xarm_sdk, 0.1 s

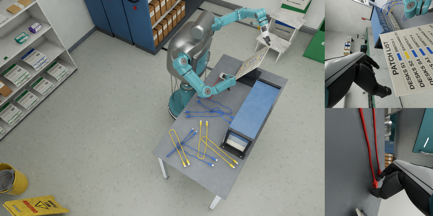R 329 125 813, 3 73 -69, -100 4 0, 15, tips 15 26 124, 15 68 125, 6 44 74. L 539 326 1181, 50 27 -82, -48 88 0, 46, tips 15 -5 124, 15 -88 126, 6 -44 74. Base. Camera 739 -1249 2526, -36 39 -85, 82 57 -9
right.set_servo_cartesian([329.1, 125.5, 813.1, -179.8, 46.5, -92.3])
right.set_gripper_position(131)
right.move_thumb(15.1, 25.9, 124.5)
right.move_index(15.3, 67.9, 125.1)
right.move_middle(6.4, 43.6, 74.3)
left.set_servo_cartesian([538.6, 325.6, 1181.1, -180.0, 34.5, -151.2])
left.set_gripper_position(407)
left.move_thumb(15.4, -5.0, 124.5)
left.move_index(14.9, -88.4, 125.7)
left.move_middle(6.4, -43.5, 74.2)
base.move(0.0, 0.0, 0.0)

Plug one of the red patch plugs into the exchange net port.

right.set_servo_cartesian([329.0, 125.4, 813.1, -179.6, 46.6, -92.1])
right.set_gripper_position(97)
right.move_thumb(15.1, 30.9, 124.5)
right.move_index(15.3, 63.9, 125.1)
right.move_middle(6.4, 43.7, 74.7)
left.set_servo_cartesian([538.6, 325.7, 1180.8, -180.0, 34.5, -151.2])
left.set_gripper_position(404)
left.move_index(15.3, -87.8, 125.8)
left.move_middle(6.4, -43.5, 74.3)
base.move(0.0, -0.1, 0.0)
